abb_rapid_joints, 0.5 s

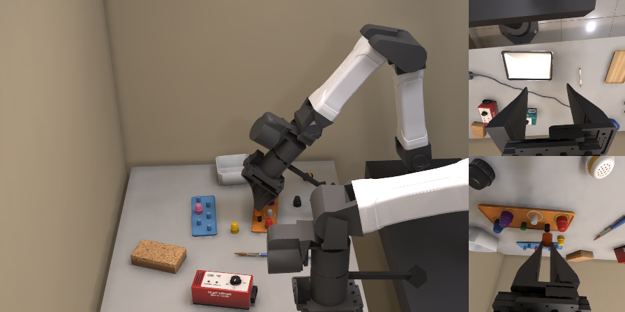R joints 8 9 130 3 99 11, 439 -263 52, 61 -6 -79, 11 99 0, 15. L joints 0 4 98 78 90 1, 306 302 190, 1 0 -100, -2 100 0, 75. Camera 469 1142 1044, 2 -85 -52, -100 0 -4
T_ROB_R: MoveAbsJ [8.1,9.5,130.3,3.2,98.6,11.4], vmax, fine, tool0;
T_ROB_R: g_MoveTo 15.3;
T_ROB_L: MoveAbsJ [-0.4,3.5,97.7,78.4,90.2,0.7], vmax, fine, tool0;
T_ROB_L: g_MoveTo 75.0;

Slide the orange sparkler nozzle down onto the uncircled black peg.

T_ROB_R: MoveAbsJ [8.0,9.7,131.0,2.6,98.4,11.4], vmax, fine, tool0;
T_ROB_R: g_MoveTo 5.3;
